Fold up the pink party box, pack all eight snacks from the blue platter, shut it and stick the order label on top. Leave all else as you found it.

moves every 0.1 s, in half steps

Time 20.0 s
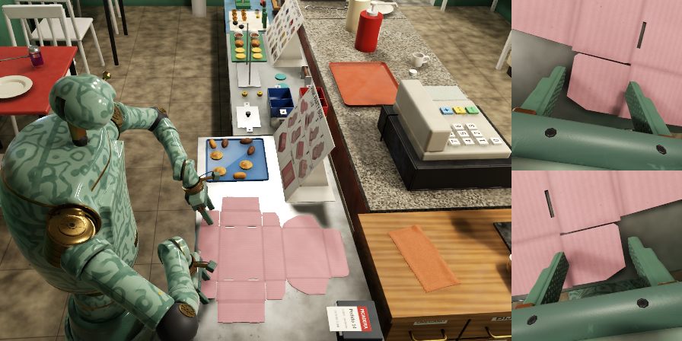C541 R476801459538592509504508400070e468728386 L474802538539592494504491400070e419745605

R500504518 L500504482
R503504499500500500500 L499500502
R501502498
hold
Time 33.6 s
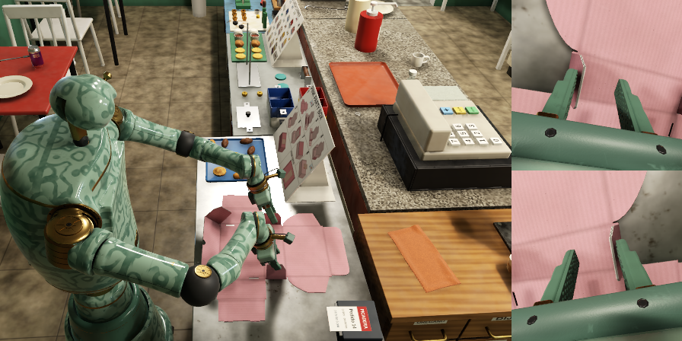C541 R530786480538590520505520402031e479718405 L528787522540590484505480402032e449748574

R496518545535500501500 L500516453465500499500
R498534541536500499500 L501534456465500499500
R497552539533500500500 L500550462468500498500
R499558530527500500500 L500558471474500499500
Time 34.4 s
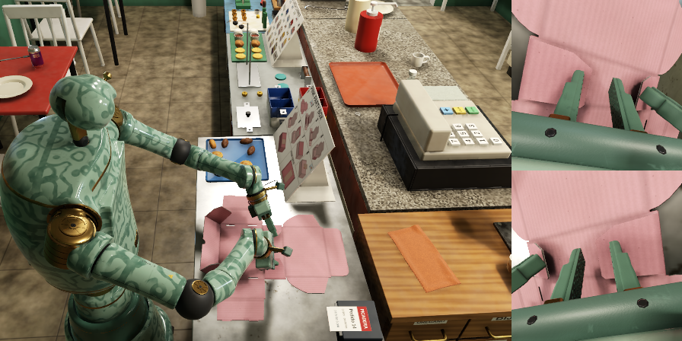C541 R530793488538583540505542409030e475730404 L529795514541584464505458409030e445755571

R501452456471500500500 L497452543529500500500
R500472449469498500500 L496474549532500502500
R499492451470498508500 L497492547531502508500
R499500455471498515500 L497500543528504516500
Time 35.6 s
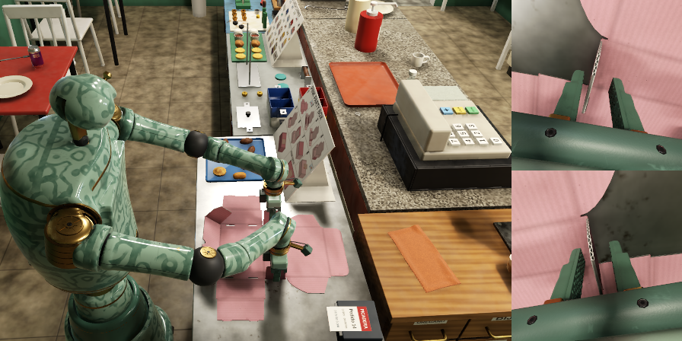C541 R529795472500600501505501400030e480720420 L526794530500600500505500400030e461737560

hold
hold
L500500500
R500500500500500500470
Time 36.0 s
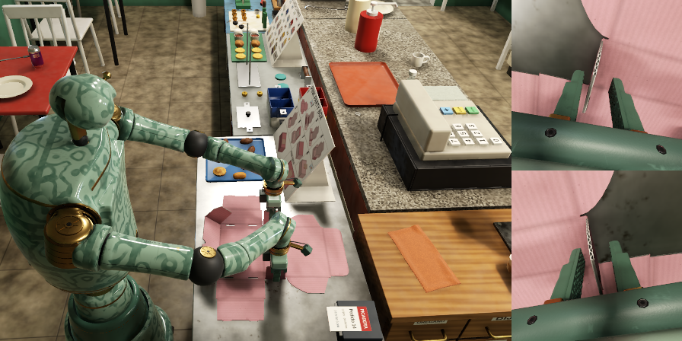C541 R529795472500600501505501400028e480720421 L526794530500600500505500400030e461737560

hold
R497498501
hold
hold
hold
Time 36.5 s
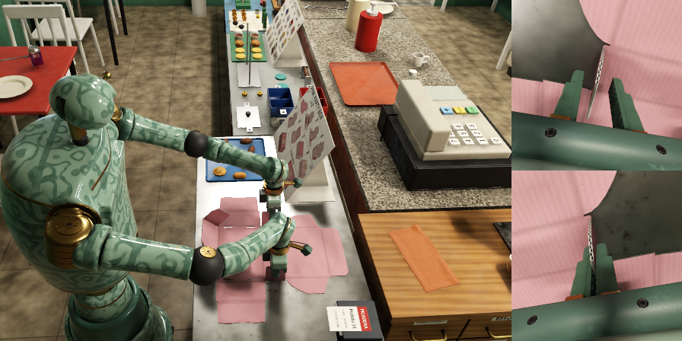C541 R529795472500600501505501400002e480720421 L526794530500600500505500400030e461737560

R496496498499500484500 L494500499499500502500
R492492498500500469500 L489500499
R486492498502500463500 L487500498500500504500
R485494499502498463500e497482456 L489502499
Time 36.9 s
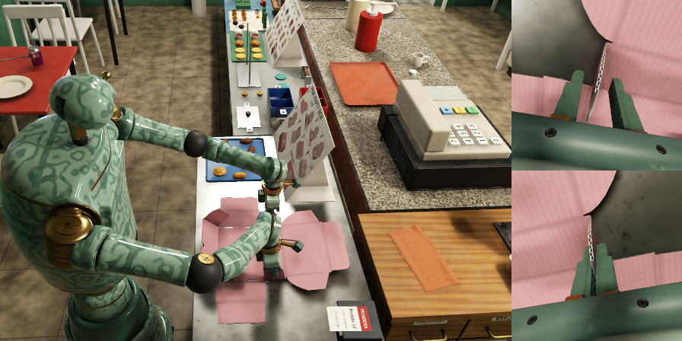C541 R527793471519598501505500400002e480718412 L524794530498600500505500400030e460738560

R487496500502498463500 L491502500500500504500
R487498500500498462500 L490504502499500506500
R485498499499500464500 L491504500499500506500
R485500499501500465500 L492502498500500504500
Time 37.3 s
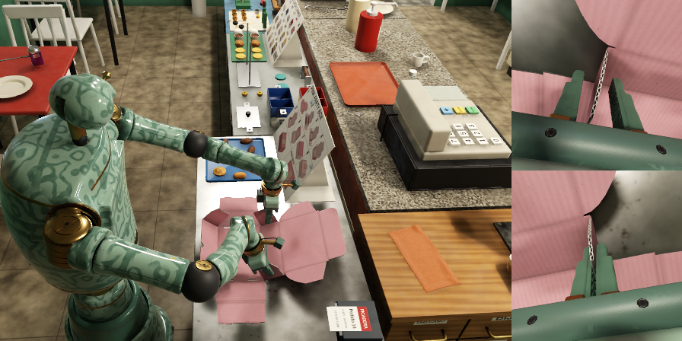C541 R525792471542591502505500400002e479716406 L523794530494600500505500400030e460738560

R485502499500498462500 L494502499500500504500
R485502499501498465500 L494504499
R491504500501500480500
hold
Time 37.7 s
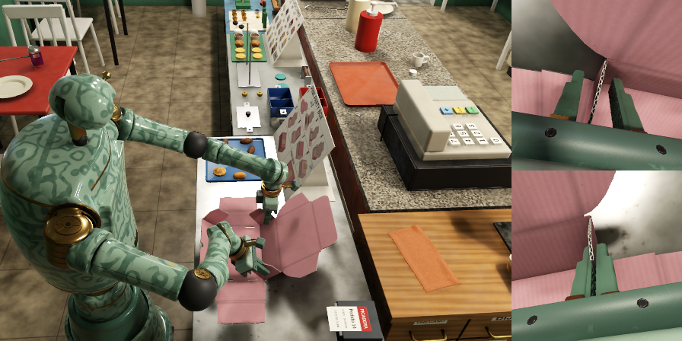C541 R522791471564577504505501400002e478719403 L521795530492600500505500400030e460738560

hold
hold
hold
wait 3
L494500499499498502500
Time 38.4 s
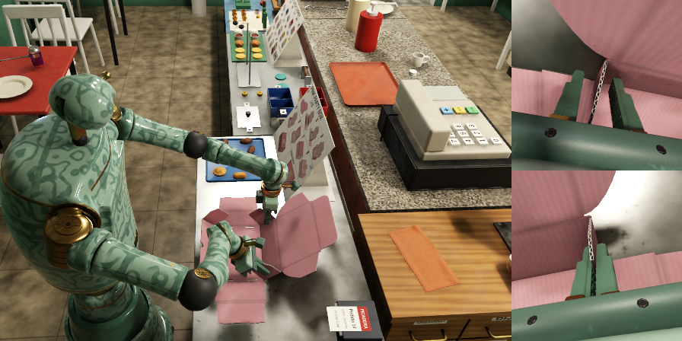C541 R522791471564577503505500400002e478719403 L521795530492600500505500400030e460738560

L489500499499498502470
L491500500
hold
hold
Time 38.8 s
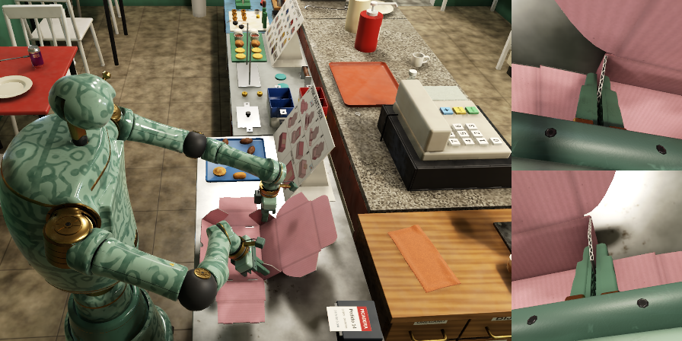C541 R522791472564577504505501400002e478719403 L520795529491600499506500400002e460739561

R499506497498500499540
R499506497498500499540
R500504500501500498531 L499498502500498500500
hold
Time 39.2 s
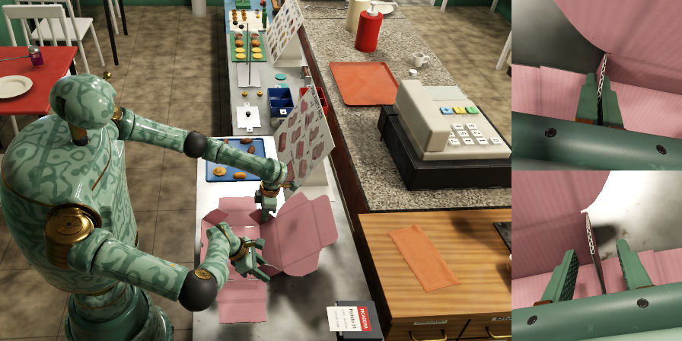C541 R522792471564577504506501400045e477720403 L520795530490600499506500400002e460739561

R494494499 L498500499500500496500
R468472498499500497500 L498500499501500489500
R437452496500498496500 L496498498502500483500
R418458496 L494498499501500479500
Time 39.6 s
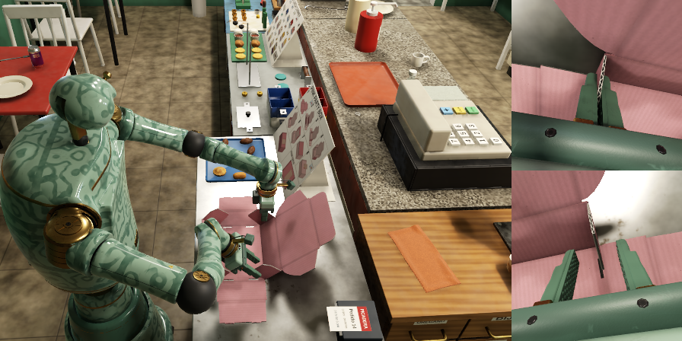C541 R513785471566575505507501400045e477718401 L519795530498600501506501400002e458740564

R407476495499500502500e499494493 L492500498500500478500
R402488495498500504500e502500501 L494500499500500478500
R400492496497500505500 L494500499500498478500
R402496495499500506500 L493500501500500478500
